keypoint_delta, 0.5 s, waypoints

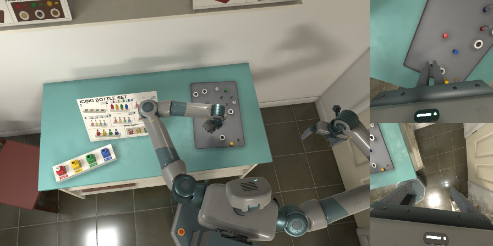R 673 1340 438, 0 100 0, 96 0 -27, 128. L 189 1576 574, 1 100 0, 78 -1 62, 12. Base. Camera 1659, 2 93 36, 100 -2 0

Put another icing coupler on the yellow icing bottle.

R499500500501500500501499500 L293481467487499493508499506 B500500500
